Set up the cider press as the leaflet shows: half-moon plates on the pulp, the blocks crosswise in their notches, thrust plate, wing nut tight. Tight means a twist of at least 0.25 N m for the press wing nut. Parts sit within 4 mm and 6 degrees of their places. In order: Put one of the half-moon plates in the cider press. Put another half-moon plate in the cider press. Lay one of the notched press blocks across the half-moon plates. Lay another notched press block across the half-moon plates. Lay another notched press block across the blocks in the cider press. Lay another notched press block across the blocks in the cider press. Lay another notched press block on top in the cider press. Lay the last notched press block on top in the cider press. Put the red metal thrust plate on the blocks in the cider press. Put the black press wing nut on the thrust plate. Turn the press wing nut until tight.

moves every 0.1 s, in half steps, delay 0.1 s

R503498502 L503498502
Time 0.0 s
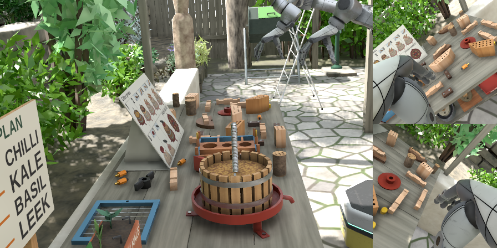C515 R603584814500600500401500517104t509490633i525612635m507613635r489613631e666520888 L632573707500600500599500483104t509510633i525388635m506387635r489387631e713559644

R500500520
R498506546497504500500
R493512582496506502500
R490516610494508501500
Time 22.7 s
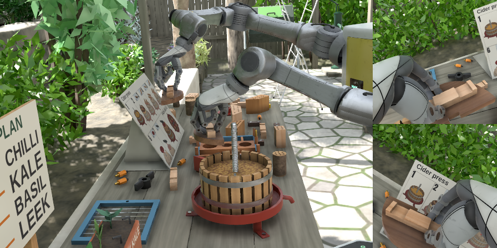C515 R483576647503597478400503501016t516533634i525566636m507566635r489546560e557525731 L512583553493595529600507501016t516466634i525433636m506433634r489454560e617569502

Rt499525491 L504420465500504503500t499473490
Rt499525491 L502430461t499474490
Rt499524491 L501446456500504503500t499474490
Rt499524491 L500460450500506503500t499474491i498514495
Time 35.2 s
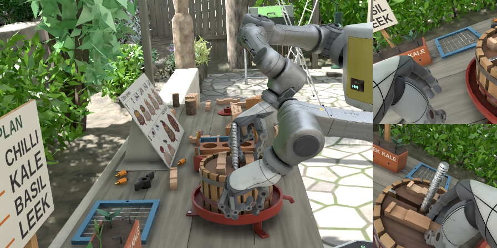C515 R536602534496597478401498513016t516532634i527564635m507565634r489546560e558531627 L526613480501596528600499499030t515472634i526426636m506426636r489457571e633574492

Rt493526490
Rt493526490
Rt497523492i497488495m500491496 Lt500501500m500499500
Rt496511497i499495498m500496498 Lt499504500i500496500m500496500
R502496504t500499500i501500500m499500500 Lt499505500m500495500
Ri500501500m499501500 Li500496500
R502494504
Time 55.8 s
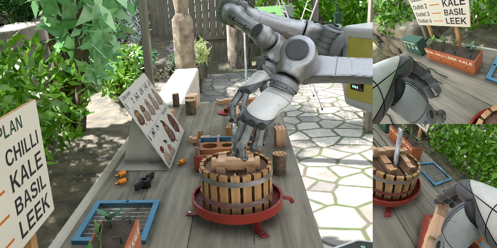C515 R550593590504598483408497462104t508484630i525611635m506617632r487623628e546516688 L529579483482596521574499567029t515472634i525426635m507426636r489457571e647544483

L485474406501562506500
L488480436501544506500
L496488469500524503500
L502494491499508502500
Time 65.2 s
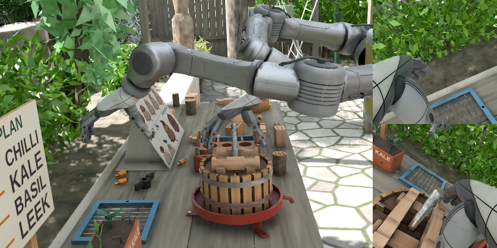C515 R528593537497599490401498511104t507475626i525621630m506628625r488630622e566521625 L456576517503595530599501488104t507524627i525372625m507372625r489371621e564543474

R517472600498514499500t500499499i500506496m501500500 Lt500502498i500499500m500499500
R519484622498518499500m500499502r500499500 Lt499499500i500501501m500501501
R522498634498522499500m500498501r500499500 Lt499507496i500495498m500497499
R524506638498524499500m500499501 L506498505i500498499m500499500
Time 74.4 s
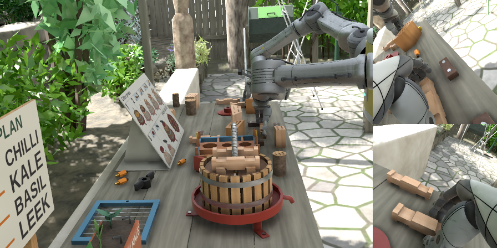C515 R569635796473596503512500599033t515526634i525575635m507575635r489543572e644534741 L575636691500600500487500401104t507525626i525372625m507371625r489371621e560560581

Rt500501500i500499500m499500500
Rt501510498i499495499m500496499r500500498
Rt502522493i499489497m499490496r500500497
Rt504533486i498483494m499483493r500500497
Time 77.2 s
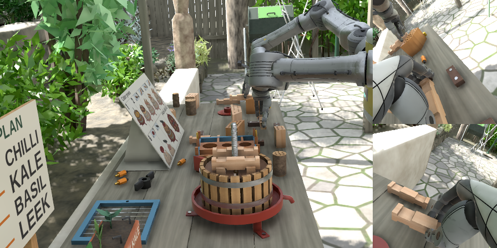C515 R569620796472596503512500599016t516536633i526568635m507568634r489547560e652529740 L574622690500600500487500401104t508517630i525381632m507383632r488377628e558551579

R481412438500486500500t503530487 L490420443e477438450
R468430406500478500500t503530487 L484436411
R460448383500472500500t503530487 L479450387
R457458370500468500500t503530487 L477462370
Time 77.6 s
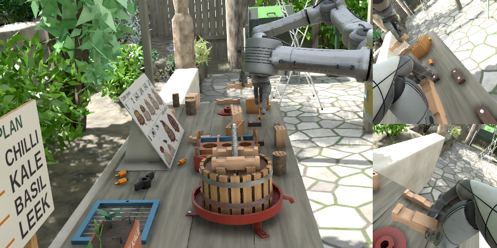C515 R564606782472596500500500600016t516536633i526568635m507568634r489547560e658527739 L572609677499600500487500401104t508517630i525381632m507383632r488377628e553542569

R458464369500466500500t503530487 L476472365e472474374
R457468368497466500500t503530487 L479476362500500497500e481472371
R457468368497468500500t503530487 L479474362
R457468368498468499500t503530487 L476474362
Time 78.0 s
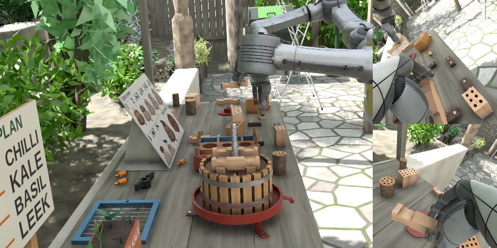C515 R554598752473596493475500597016t516536633i526568635m507568634r489547560e658524739 L566602647500600502488502401104t508517630i525381632m507383632r488377628e547536535

R457466368500466500500t503530487e458486496 L476476362
R457466368500466500500t503530487 L476476362
R455466369499468502500t503530487 L477474360
R457468370497468500500t503530487 L477474360
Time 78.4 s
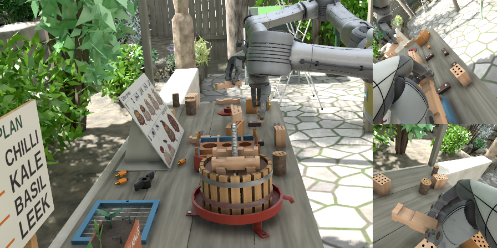C515 R545592726475596488454499589016t516536633i526568635m507568634r489547560e649522738 L561597619500600502488502401104t508517630i525381632m507383632r488377628e551531507

R457466370497468500500t504530487 L476474362498498499500e557470370
R457466370500468500500t504530487e429478482 L476474362
R458466369500468500500t504530487 L477474360
R457464370500468500500t504530487 L477474360
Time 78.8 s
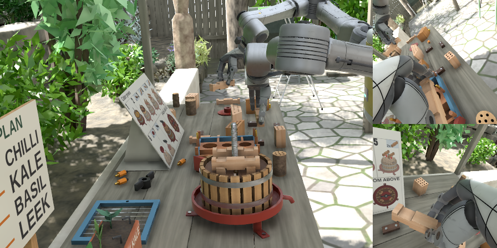C515 R535585699479596483435499576016t516536633i526568635m507568634r489547560e635518735 L556592591500600502488502401104t508517630i525381632m507383632r488377628e564526480

R457466370497466500500t504530487 L476474362
R457466370499466502500t504530487 L475474364e586494412
R457466370499468502500t504530487 L476476362498500499500e590496420
R457466370499468502500t504530487 L474478361e587498430
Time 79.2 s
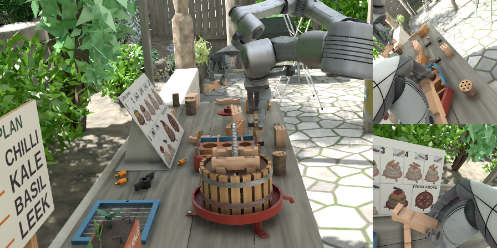C515 R526578672483596478419499559016t516536633i526568635m507568634r489547560e618515727 L550587563500600502488502401104t508517630i525381632m507383632r488377628e583525460

R457468370500468500500t504530487 L474480361e584498441
R455466369499468502500t504530487 L475482364
R456466372499468502500t504530487e420484433 L476488375
R457466373497468500500t504530487 L475496396498500499500
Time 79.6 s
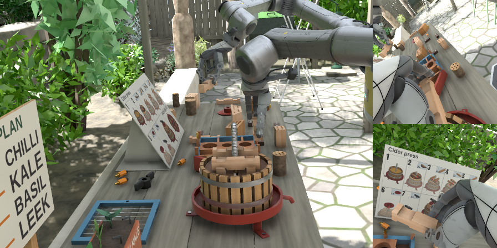C515 R517572646489596475408500539016t516536633i526568635m507568634r489547560e601511715 L545584536500600502488502401104t508517630i525381632m507383632r488377628e600525449

R457466373499468502500t504530487 L476506425
R458468379499470502500t504530487 L476524459
R460470390499472502500t504530487 L478532486
R469476414497478500500t504530487 L487520500
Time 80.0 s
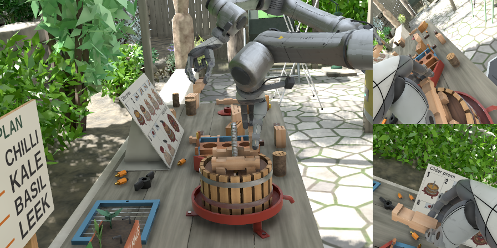C515 R509566623494596474402500521016t516536633i526568635m507568634r489547560e590510704 L540587526500600503488503401104t508517630i525381632m507383632r488377628e603526447

R480484443498486503500t504530487 L498504503
R494490475498494503500t504530487
Rt504530487
Rt504530487
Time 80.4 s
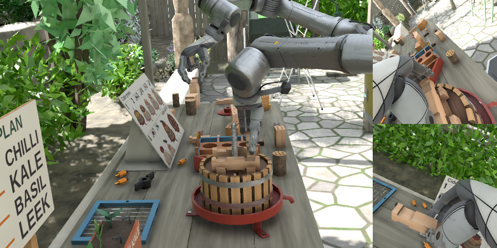C515 R505564612496596473401500512016t516536633i526568635m507568634r489547560e583511695 L539588526500600502488502401104t508517630i525381632m507383632r488377628e601527448

Rt504530487
Rt504530487
Rt504530487
R505498504t504530487 L502498504
R505498506t504530487 L504498505
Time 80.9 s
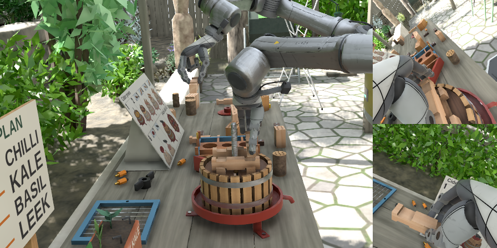C515 R505564612496596473401499512016t516536633i526568635m507568634r489547560e583511695 L539589526500600502488502401104t508517630i525381632m507383632r488377628e601527448

Rt504530487
Rt504530487
Rt504530487
Rt504530487
Rt504530487 L500500503
Rt504530487 L499508504500502503500
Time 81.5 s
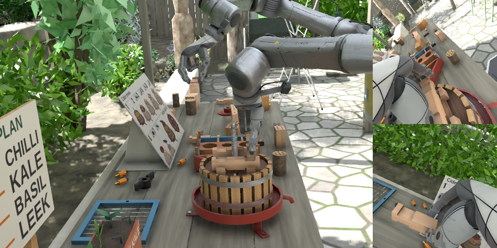C515 R505564613496596472401499512016t516536633i526568635m507568634r489547560e583511696 L539589526500600502488502401104t508517630i525381632m507383632r488377628e601527448

R502498504t504530487 L496516505
Rt504530487 L498518503
Rt504530487 L500516500
Rt504530487 L502512501
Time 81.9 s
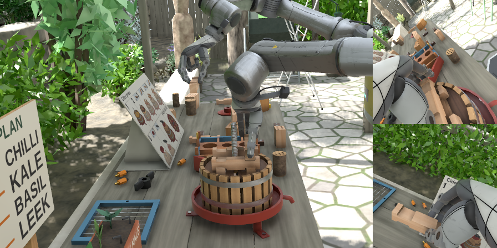C515 R505564613496596473401499512016t516536633i526568635m507568634r489547560e583511696 L538592527499600502487502401104t508517630i525381632m507383632r488377628e600528448

Rt504530487 L503508502
Rt504530487 L503506502
Rt504530487 L503504502
Rt505530487
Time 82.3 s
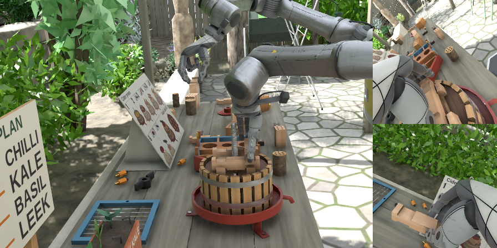C515 R505564613496596472401499512016t516536633i526568635m507568634r489547560e583511696 L538594527499600502488502401104t508517630i525381632m507383632r488377628e599529448

Rt505530487
Rt505530487 L502500501502500501500
Rt505530487
Rt505530487
Rt505530487 Lt500496501m500505500
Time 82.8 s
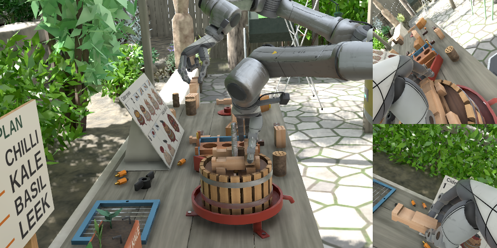C515 R505564613496596472401499512016t516536633i526568635m507568634r489547560e583511696 L538594527499600503488503401104t508517630i525381632m507383632r488377628e599529448

Rt505530487 L503498502t500499500i500499500m500501500
Rt505530487 Lt500501500m500499500
Rt505530487 Lt500501500m500499500r500499499
Rt505530487 L502496501t500501499i500499499m500499499r500498499
Rt505530487 Li500498499m500499499r500498499
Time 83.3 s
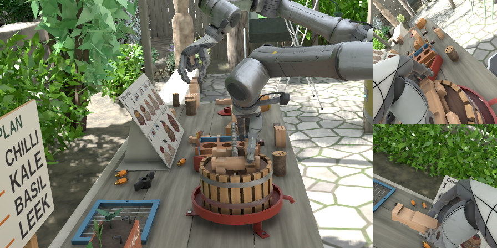C515 R505564613496596473401499512016t516536633i526568635m507568634r489547560e583511696 L538594527499600503488503401104t508519629i525380632m507382631r488377628e600529448

Rt505530487 L504490501t500503497i500495497m500496497r500496497
L509476502t499507497i500493495m500492495r500494495
L511458498t499509497i500492493m500490494r501495494
L514442495t499506498i500495495
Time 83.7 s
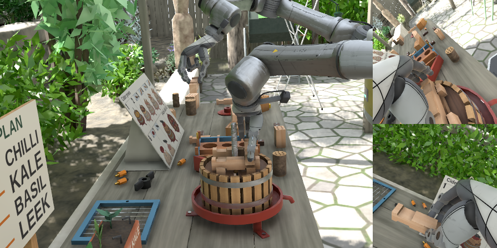C515 R505564613496596472401499512016t516536633i526568635m507568634r489547560e583511696 L539592527499600503488503401104t507523626i525374628m507376627r488372623e601528447

R505498494 L513434490498498499500m500497499
R507504470 L502430481498494499500e514478501
R512510441e476494455 L483430470500492500500i500501501r500501500
R515518409e464492431 L464436458500492500500
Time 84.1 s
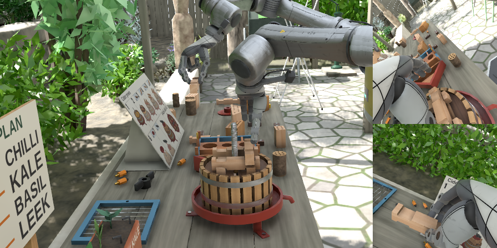C515 R506565609496596472401499512016t516536633i526568635m507568634r489547560e581510691 L540578523498600502490502401104t507526626i525371624m507371625r489370620e605524447

R517522388e459492412 L451448448498490499500i500501500
R518526376 L439462442498486499500
R520526373500498500500 L430478437498484499500
R522524374500498500500 L420494430497484500500
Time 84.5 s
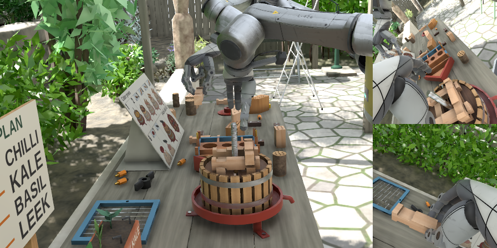C515 R509570586497596473401500512016t516536633i526568635m507568634r489547560e573509672 L528569512499600503498503400104t507526626i525372624m507371625r489371621e602523448

R522524374 L413508423497482500500
R521524376 L409518417497482500500
R521524378 L409526417497482500500
R521524388 L411528421497482500500e436518535
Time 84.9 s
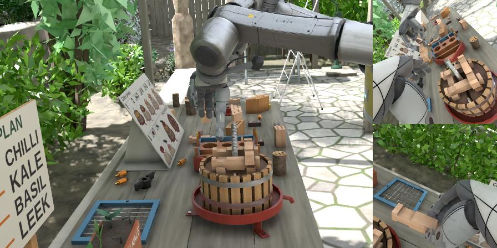C515 R512575559497596473401500511016t516536633i526568635m507568634r489547560e568511649 L510571496500600502511502401104t507526626i525372624m507371625r489371621e593527452

R520526403 L420526430497482500500
R519528417 L440520447496486502500
R520530433 L461514466496490502500
R521534456 L483506482
